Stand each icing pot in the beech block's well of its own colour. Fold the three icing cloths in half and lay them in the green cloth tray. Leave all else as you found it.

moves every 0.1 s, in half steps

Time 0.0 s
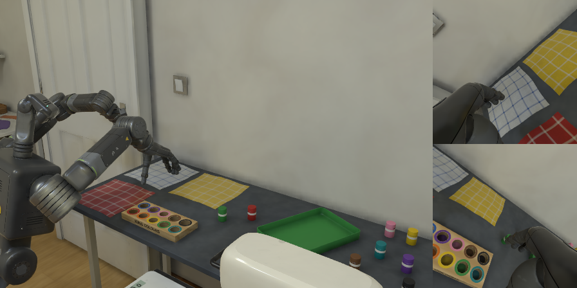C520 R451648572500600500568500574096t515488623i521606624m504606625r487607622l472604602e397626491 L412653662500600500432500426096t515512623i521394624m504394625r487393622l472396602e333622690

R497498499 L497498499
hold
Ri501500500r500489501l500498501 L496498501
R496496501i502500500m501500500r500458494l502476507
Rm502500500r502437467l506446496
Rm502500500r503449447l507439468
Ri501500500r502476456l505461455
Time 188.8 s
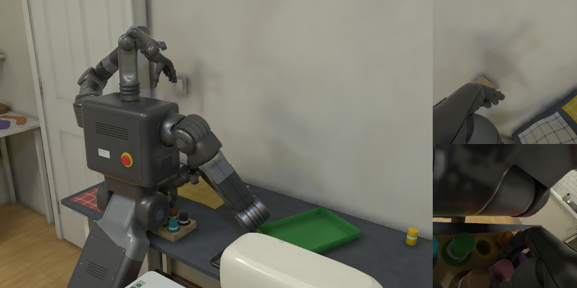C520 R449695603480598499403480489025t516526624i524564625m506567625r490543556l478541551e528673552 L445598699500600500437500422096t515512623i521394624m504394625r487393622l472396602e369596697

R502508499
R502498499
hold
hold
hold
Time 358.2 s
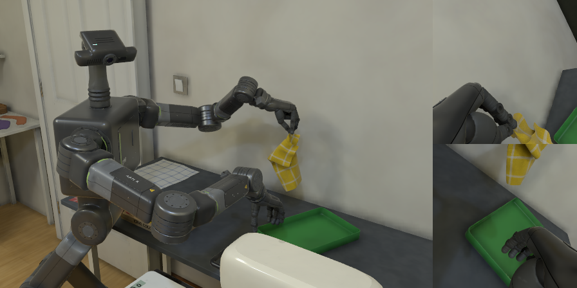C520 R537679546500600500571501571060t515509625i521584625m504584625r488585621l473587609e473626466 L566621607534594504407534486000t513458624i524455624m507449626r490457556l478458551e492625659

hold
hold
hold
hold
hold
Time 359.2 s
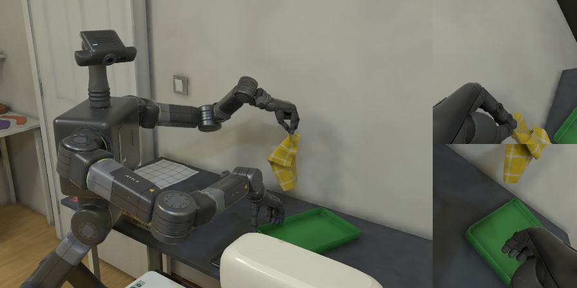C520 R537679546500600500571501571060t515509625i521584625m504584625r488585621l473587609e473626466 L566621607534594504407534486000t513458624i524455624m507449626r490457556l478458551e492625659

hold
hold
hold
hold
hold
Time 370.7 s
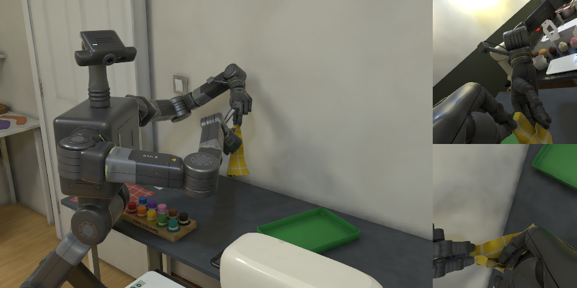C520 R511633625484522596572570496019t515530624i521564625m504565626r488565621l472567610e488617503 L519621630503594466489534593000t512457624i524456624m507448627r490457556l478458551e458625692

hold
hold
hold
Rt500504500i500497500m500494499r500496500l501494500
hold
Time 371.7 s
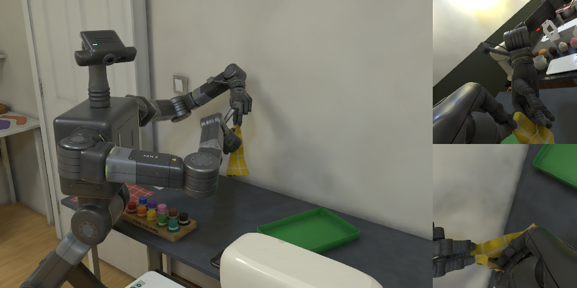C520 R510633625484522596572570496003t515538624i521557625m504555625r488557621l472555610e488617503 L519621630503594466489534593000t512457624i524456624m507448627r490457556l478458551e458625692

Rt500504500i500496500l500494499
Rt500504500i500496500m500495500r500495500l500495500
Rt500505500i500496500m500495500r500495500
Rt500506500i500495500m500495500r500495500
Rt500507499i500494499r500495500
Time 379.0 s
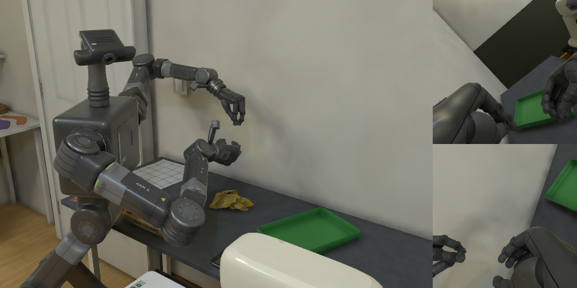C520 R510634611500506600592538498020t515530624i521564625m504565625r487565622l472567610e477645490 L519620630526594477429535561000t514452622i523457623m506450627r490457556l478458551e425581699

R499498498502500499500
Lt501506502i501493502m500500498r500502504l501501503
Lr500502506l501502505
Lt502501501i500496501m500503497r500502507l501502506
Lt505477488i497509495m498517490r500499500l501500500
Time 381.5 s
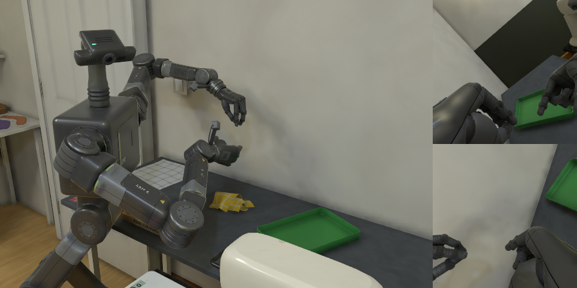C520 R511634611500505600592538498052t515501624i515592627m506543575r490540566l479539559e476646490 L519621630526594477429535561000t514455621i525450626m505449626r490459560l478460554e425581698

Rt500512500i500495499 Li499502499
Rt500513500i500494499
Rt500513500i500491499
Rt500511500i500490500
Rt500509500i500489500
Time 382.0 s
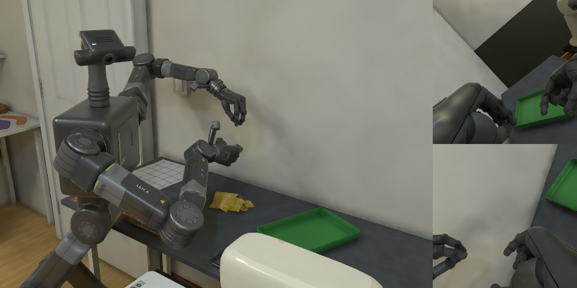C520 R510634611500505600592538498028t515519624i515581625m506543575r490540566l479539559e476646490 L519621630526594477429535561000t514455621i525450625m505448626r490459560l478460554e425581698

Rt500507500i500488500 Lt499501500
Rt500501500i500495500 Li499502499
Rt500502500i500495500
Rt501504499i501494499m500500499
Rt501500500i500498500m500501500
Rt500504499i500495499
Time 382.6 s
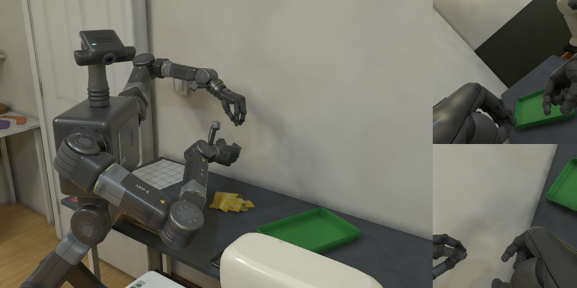C520 R510634611500505600592538498016t515525624i516569625m506543574r490540566l479539559e476646490 L519621630526594477429535561000t514455621i525451625m505448626r490459560l478460554e425581698

Rt501512497i501487497m500500498r500500497l500501498
Rt500501500i500499500m501500500r499500500l501500500
Rt499496501i499504501m500500501r500500501l500500501
Rt499492502
Lt499500500m499501500
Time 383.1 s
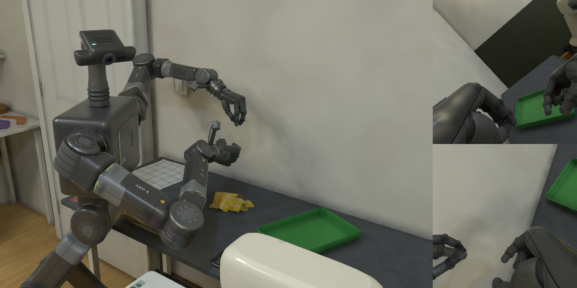C520 R511634611500505600592538498016t515525624i515569625m506544575r490540566l478539560e476646490 L519621630526594477429535561000t514455621i525451625m505448626r490459560l478460554e425581698

Lt499505501i500497501m499499500
Lt498518504i501480504m499492502r500505507l501502503
Lt496539504i501465504m499472505r499498536l503505521
Lt500548501i499458501m500454502r497466558l500489546
Lt502538498i497469498m499456498r495439551l493453549
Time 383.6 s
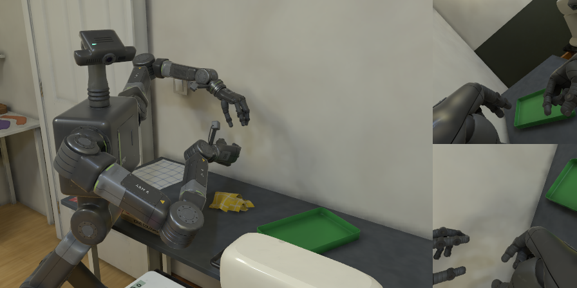C520 R510634611500505600592538498017t515524624i515569625m506544575r490540566l478539560e476646490 L519621630526594477429535561070t511497626i525411629m504413631r488446610l479460590e425581698

Lt503521497i496482497m500473496r497442526l491435527
Lt502509498i497487496m500488496r501467504
Lt501505499r502486498l499477494
Li499494498m500498499r501491498l500493497
Lt501501500l500496498
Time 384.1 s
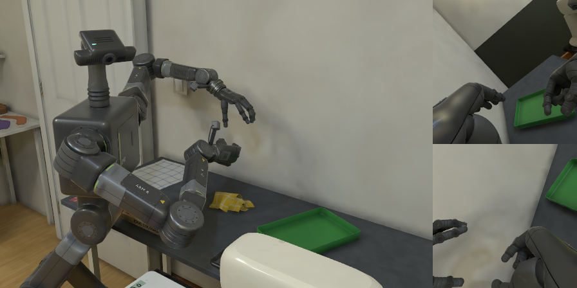C520 R511634611500505600592538498017t515524624i515569625m506544575r490540566l478539560e476646490 L519621630526594477429535561096t514513623i521397625m504393626r488395622l472399604e425581698

hold
L501502497503500501500t501498501i500499500m500502500r500501500l500498499
R501500496497500499500 L504510499503498503500
R502502493495500498500 L508522499504498505500t500499500i500501500m500500499r500504500l500502501
R501504491494500494500 L513534500504496505500t500491503i500506502m500503500
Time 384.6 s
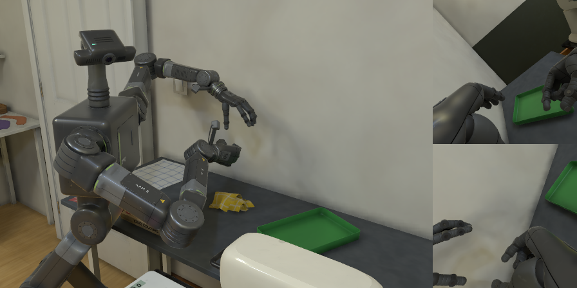C520 R511635610500507600593537498017t515524624i515569625m506544575r490540566l478539560e476645489 L520624630523595479427531561096t515511623i521397625m504395625r488396621l472398603e427580698

R502506489491500493500 L518546502507494508500t500497501i500504501m500501500l500501500
R503506484488500491500 L521558505508494510500t500494501i500506500m500505500r500505500l500501500e535484490
R503506484487500492500 L523566505508494512500t500492500i500508500m500509500r500510500l500504502e545478484
R501508485486500490500 L525570504511494513500i500506499m500511500r500505500l500508504
R501508485486500490500 L525572504511494513500t500491499i500508499m500511500r500507500l501511505
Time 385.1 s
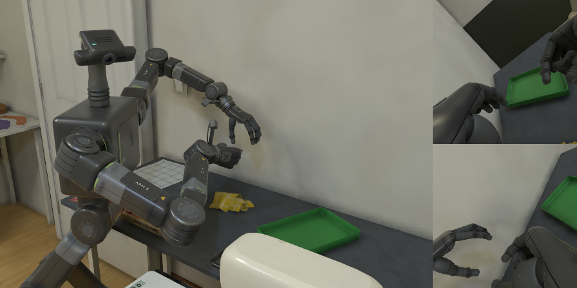C520 R511638607501519598596528494017t515524624i515569625m506544575r490540566l478539560e477642487 L526642633514598488421518559077t515499625i521408626m504406626r488405621l472404606e438575695

R503510484486502490500 L525574504510492511500t500499500i500499500m501500500r500505500l501506503
R503508484486500490500 L520574502507492508500t500489500i500505500m500503500r500508500l500505502
R501508485486500490500 L515574499507494508500t500497500m500504500r500503500l500506501
R501508485486500490500 L512576498506496506500t500492500i500510500m500512500r500505500e571470450
R501508485488500489500 L509576497504496505500t500498500i500503500m500510500r500505500l500505500e585456423
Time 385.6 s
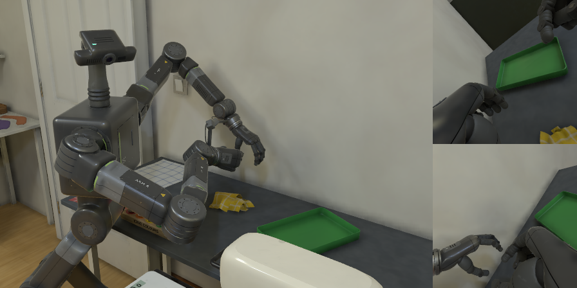C520 R513641603504531595598518490017t515524624i515569625m506544575r490540566l478539560e478638484 L531663633506600495417507555059t515490625i521416626m504415626r488413621l473415609e456568685

R501508485486500490500 L507578495503496503500t500497500i500504500m500505500l500504500e598454398
R500510483486500490500 L506576494503496503500t500498500i500504500m500505500r500505500l500504500e593480404
R501510485486500490500 L506576494503496503500t500492500m500505500r500505500l500504500e577516435
R502508487486500490500 L505576496503496503500t500497500i500505500m500505500r500505500l500504500e562542466
R500506489486500490500 L506574498t500496500i500506500m500506500r500505500l500504500e549552483
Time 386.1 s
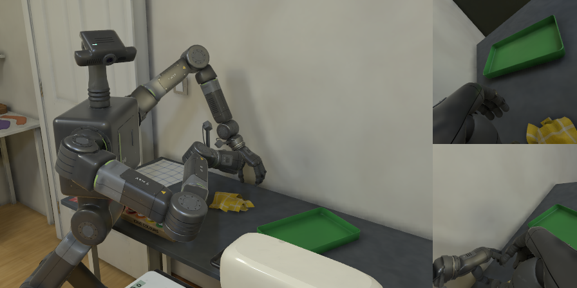C520 R514644600507542591599509488017t515524624i515569625m506544575r490540566l478539560e479635482 L532682632502600498415503553047t515484625i521421626m504423626r488420621l473421609e478567665

R498506488488500489500 L503568497503498501500t500496500i500506500r500505500l500504500e541554490
R498506488488500491500 L502560495501498504500i500506500m500505500r500505500l500504500e532552495
R498504488491500493500 L504546494501496504500t500495500r500505500l500504500e523542498
R499504490494500496500 L501534497t500496499i500504499m500502499r500504500e515532499
R498502494497500497500 L499522498t500489498i500507499m500504499e510522499
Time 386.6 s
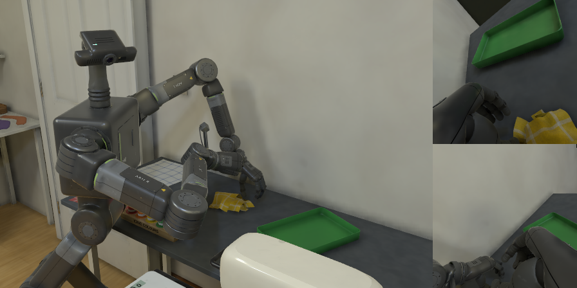C520 R514646597510550586599500488017t515524624i515569625m506544575r490540566l478539560e479633481 L534698632499600499414500551033t515478624i521430625m504429625r488428622l472427609e486579664

R499500496497500499500 L499510498502500499500t500498500i500501500m500501500e506510498
R497498499 Lt500498500i500501500m500501500
Lt500503500i500497500m500498500
Lt500502500m500499500
hold
hold
hold
L497496499
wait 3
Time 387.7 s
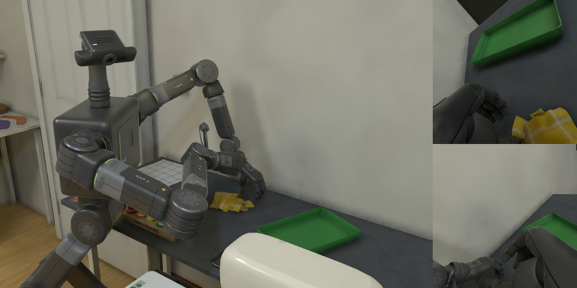C520 R514647597510550586599500488017t515524624i515569625m506544575r490540566l478539560e479632481 L534699632500600500414500551032t515477624i521430625m504430625r488429621l472427609e487581663

L497508499t500498500r500501500l500501500
L495518498t500493499i500503500m500502500r500502500l500502500
L495522498t500499500i500501500m500501500
R497496499 L499516498t501492498i500504499m500502499r500506500l500506500
L497510499t500502501i500500501m500501500r500501500l500501500e499512509
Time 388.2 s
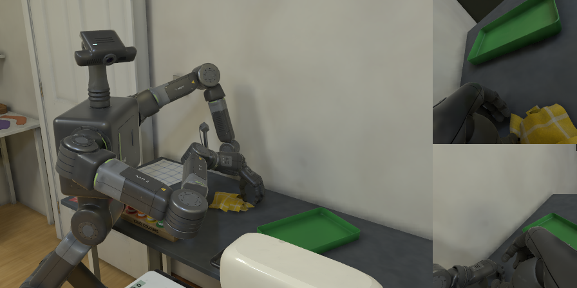C520 R514647597510550586599500488017t515524624i515569625m506544575r490540566l478539560e479632481 L534704632499600500414500551026t515472624i521432625m504431625r488432622l472430609e488584663

Li500500501e497508510
hold
hold
hold
hold
L499500498
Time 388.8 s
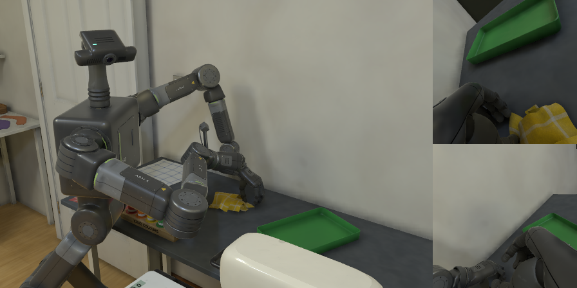C520 R514646597510550586599500488017t515524624i515569625m506544575r490540566l478539560e479632481 L534704632500600500414500551027t515474625i521432626m504432625r488432622l472430609e488585664

L497504499
L497504499
L497504499i500500499
L497506499
hold
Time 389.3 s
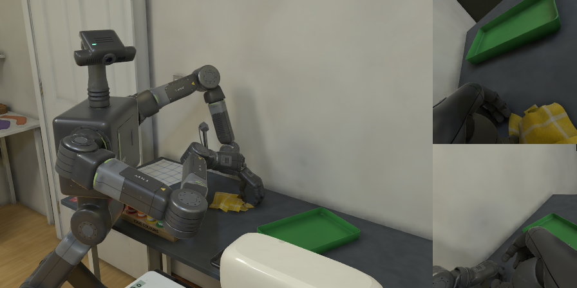C520 R514646597510550586599500488017t515524624i515569625m506544575r490540566l478539560e479632481 L534705632500600500414500551028t515475625i521432625m504432625r488432622l472430609e489586663

hold
Li500499500
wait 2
L498502501
Lt501497500i500500501m500502500r500503500l500503500
L497504499t500495500i500503501m500505500r500505500l500505500
Lt500494500i500504500l500505500
Lt500498500i500506500m500505500r500505500l500506500
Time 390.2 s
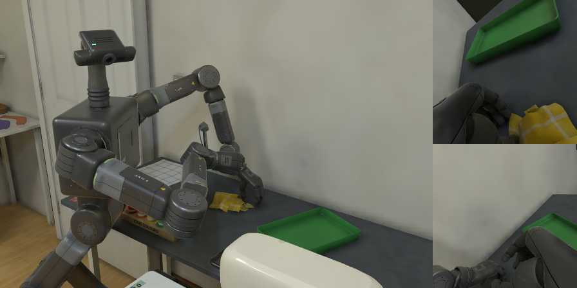C520 R514646597510550586599500488017t515524624i515569625m506544575r490540566l478539560e479632481 L534705632500600500414500551024t515474625i521433626m504436625r488436622l472434609e489586663

Li500507499m500505500r500505500l500506500
L498504501i500506500m500505500r500505500l500506500
Li500506500m500505500r500505500l501506500
Li500505500m500505500r500505500l501506500
Li500507499m500505500r500505500l500506500
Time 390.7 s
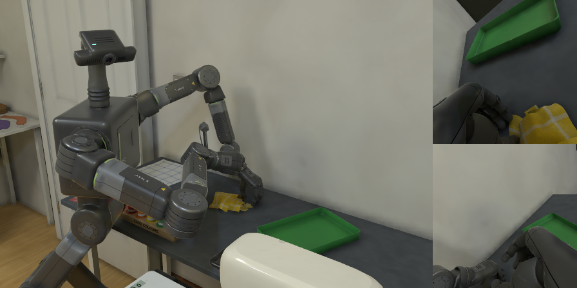C520 R514646597510550586599500488017t515524624i515569625m506544575r490540566l478539560e479632481 L534705631500600500414500551018t515475625i521440626m504444625r488444622l473444610e489586663

Li500508499m500505500r500505500l500506500
Li500503499m500505500r500505500l500506500
Lm500505500r500505500
Lm500505500r500505500
Lt501489498i500505499m500501499r500503500l500500499
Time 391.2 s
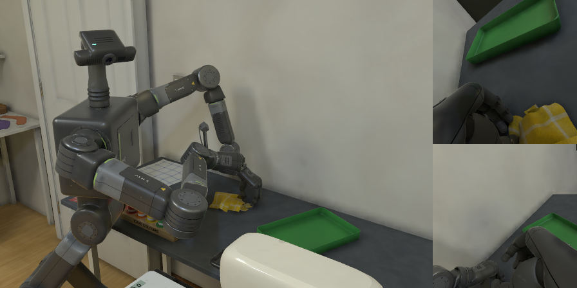C520 R514646597510550586599500488017t515524624i515569625m506544575r490540566l478539560e479632481 L534705632500600500414500551012t515474625i521442626m504451625r488451622l472451610e488586664

Lt502476493i499512496m500503497
Lt504464486i499519493m501506496
L496504499t504468485i499519492m501507496r500501500l500501500
L496502499t503478489m501507497
hold
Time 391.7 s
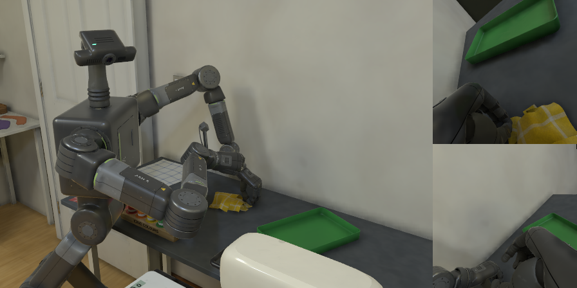C520 R514646597510550586599500488017t515524624i515569625m506544575r490540566l478539560e479632481 L533705631500600500414500551000t515456620i517448624m505454623r488453622l472451609e489586664

Lt504478489i502517493m500507497
L499504503t504477488i503517492
L498506501m499508496
Lt503477488i499517492
L499498498500500500500
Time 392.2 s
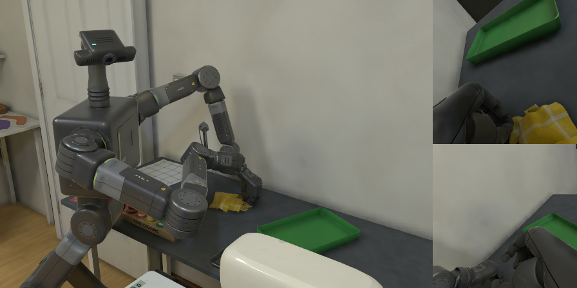C520 R514646597510550586599500488017t515524624i515569625m506544575r490540566l478539560e479632481 L534705632500600500414500551000t515456621i520450625m506454624r488453622l472452609e489586664

L499498498t504476488
Li499518492m499508496
L497498497
hold
Rt500501500i500499500 Lt503475487i499518491
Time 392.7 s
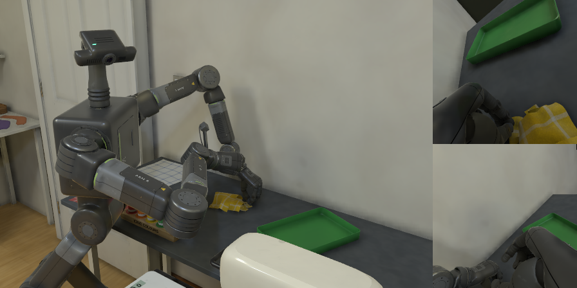C520 R514646597510550586599500488017t515524624i515569625m506544575r490540566l478539560e479632481 L534705632500600499414500551000t516456621i520450625m507455624r488453622l472452609e488586664

R500502500
R501510502496498499500t500502500
R500522506492496501500t500504499i500498499m500500499
R501530510489494500500t501508499i501493499m500500498r500500498l501500498
R505542513485492501500t500501500i500499500m500500499r500500499l501500500
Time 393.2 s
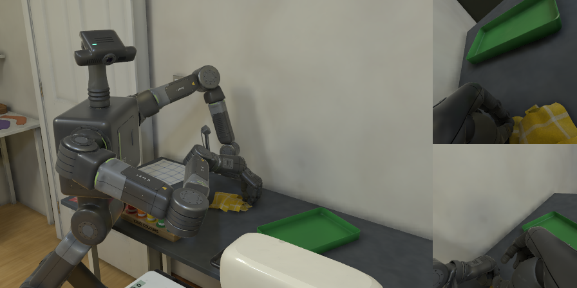C520 R515652599508556583600499491009t515530624i516564625m506544573r490540565l479539559e480633482 L534705632500600499414500551000t516456621i521450625m507455624r488453622l472452609e488586664

R506552517483492500500t501509498i501492498m500500499r500500499l501500499e510492524
R509562518479492501500t500500501i499501501m500500501r500500501l500500501
R509564520479490501500t500503499i500497499
R509564520479490501500t501510497i501490497m500500498r500501498l500501498
R507564521478490499500t500502501i500498501m500500501r499500500l500501500e515492542
